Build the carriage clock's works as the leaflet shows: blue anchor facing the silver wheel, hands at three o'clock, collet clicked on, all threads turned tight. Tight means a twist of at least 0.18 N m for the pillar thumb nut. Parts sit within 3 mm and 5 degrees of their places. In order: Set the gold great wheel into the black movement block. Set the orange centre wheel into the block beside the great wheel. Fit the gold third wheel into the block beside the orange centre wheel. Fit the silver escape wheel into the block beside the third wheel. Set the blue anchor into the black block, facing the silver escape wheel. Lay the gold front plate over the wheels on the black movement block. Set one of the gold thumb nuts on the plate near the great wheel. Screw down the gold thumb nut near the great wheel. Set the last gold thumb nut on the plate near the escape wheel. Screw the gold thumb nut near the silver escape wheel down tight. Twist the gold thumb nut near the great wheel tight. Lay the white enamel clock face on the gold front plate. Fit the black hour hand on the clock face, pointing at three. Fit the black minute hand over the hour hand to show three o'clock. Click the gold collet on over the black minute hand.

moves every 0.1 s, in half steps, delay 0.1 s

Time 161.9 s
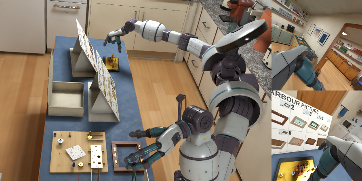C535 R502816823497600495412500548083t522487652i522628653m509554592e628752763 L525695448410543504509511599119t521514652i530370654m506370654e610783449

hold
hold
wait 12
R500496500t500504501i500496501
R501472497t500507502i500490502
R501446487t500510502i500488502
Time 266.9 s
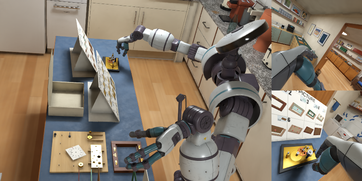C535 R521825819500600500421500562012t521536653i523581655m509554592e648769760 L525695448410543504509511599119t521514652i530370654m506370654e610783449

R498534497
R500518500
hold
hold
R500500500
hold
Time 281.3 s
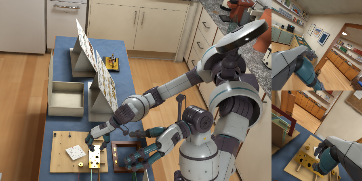C535 R497825567498600499401498486027t522536653i533583654m509583654e575808670 L525695448410543504509511599119t521514652i530370654m506370654e610783449

R500500500t500505500i500496500m500496500
Rt500506500i500496500m500495500
Ri500496500m500495500
Rt500504500i500496500m500495500
Rt500504500i500496500m500495500
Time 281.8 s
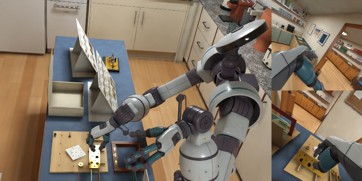C535 R497825567498600499401498486014t521542653i534577654m509576655e575808670 L525695448410543504509511599119t521514652i530370654m506370654e610783449

Rt500504500i500496500m500495500
Rt500504500i500496500m500495500
Rt500504500i500495500m500495500
Rt500504500i500495500m500495500
R500502500t500495500i500502500m500505500
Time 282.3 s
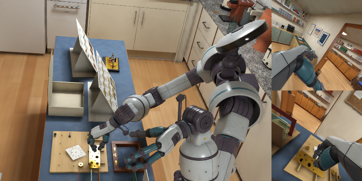C535 R497825567498600499401498486000t522549653i534569655m509567655e575808670 L525695448410543504509511599119t521514652i530370654m506370654e610783449

R497506499t500490500i500507500m500510500
R497510499t500487500i500511500m500513500
R497510499t500488500i500512500m500512500
R497512499500502500500t500488500i500512500m500511500
R497512499t500489500i500511500m500511500
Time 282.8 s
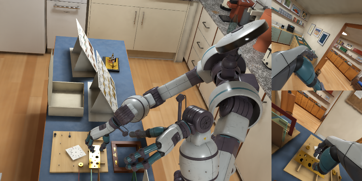C535 R497827567498600499401498486027t522535653i534582654m509582654e575808670 L525695448410543504509511599119t521514652i530370654m506370654e610783449

R496512498t500489500i500511500m500511500
R496510498t500489500i500511500m500511500
R497510499t500488500i500511500m500511500
R497512499t500490500i500509500m500509500
R497512499
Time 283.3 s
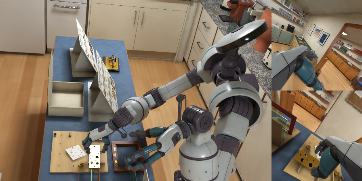C535 R496830567498600499401498487062t521517653i534599655m509599655e576809669 L525695448410543504509511599119t521514652i530370654m506370654e610783449

R497512499500502500500
R496514500
R494516499
R496520498
R499522498
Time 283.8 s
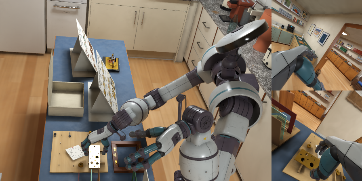C535 R495835567498600499401498488069t521513653i534603655m509603655e577810668 L525695448410543504509511599119t521514652i530370654m506370654e610783449

R500526500
R498528501
R498526501
hold
hold
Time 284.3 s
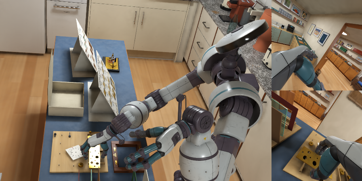C535 R495841567498600499401498488069t521513653i534603655m509603655e579812668 L525695448410543504509511599119t521514652i530370654m506370654e610783449

hold
R500500500
Rt500505500i500497500m500497500
Rt500507500i500495500m500495500
Ri500495500m500495500
Rt500504500i500495500m500495500
Rt500499500i500495500m500495500
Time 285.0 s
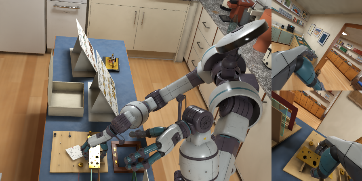C535 R495841567498600499401498488060t522519653i534599655m509599655e579812669 L525695448410543504509511599119t521514652i530370654m506370654e610783449

Ri500495500m500495500
Ri500499500m500495500
Rt500508499i500498500m500498499
Rt501518498i499494499m500495498
Rt502526495i499489498m500491497
Rt502523496
